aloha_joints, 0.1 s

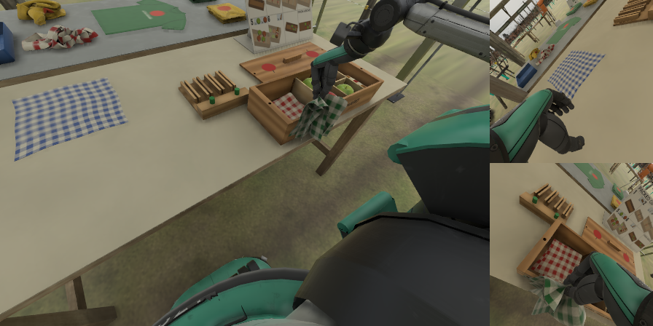R joints 86 104 -76 114 87 -67 13, 398 -476 142, -21 -1 -98, 98 -3 -21, 0, tips 13 36 125, 21 49 125, 3 49 125, -12 47 122, -27 48 109. L joints 73 76 -63 110 76 -59 16, 527 304 129, -1 0 -100, -95 31 1, 56, tips 15 -11 125, 21 -83 126, 4 -82 126, -12 -83 122, -28 -85 109. Torso joints 234. Base. Head -31 49. Camera 124 -41 454, 46 -34 -82, -52 -85 7
[1.268, 1.333, -1.099, 1.917, 1.328, -1.027, 0.281, 0.58, 0.015, -0.011, 0.125, 0.021, -0.083, 0.126, 0.004, -0.082, 0.126, -0.012, -0.083, 0.122, -0.028, -0.085, 0.109, 1.508, 1.822, -1.334, 1.985, 1.523, -1.165, 0.218, 0.00, 0.013, 0.036, 0.125, 0.021, 0.049, 0.125, 0.003, 0.049, 0.125, -0.012, 0.047, 0.122, -0.027, 0.048, 0.109, 0.234, 0.000, 0.000, 0.000, -0.549, 0.849]

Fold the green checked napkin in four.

[1.268, 1.333, -1.099, 1.916, 1.329, -1.027, 0.281, 0.59, 0.015, -0.012, 0.125, 0.021, -0.082, 0.126, 0.004, -0.082, 0.126, -0.013, -0.084, 0.122, -0.027, -0.085, 0.109, 1.497, 1.779, -1.336, 1.952, 1.501, -1.138, 0.231, 0.00, 0.017, 0.058, 0.117, 0.020, 0.040, 0.121, 0.005, 0.045, 0.123, -0.012, 0.047, 0.122, -0.027, 0.048, 0.109, 0.234, 0.000, 0.000, 0.000, -0.549, 0.849]
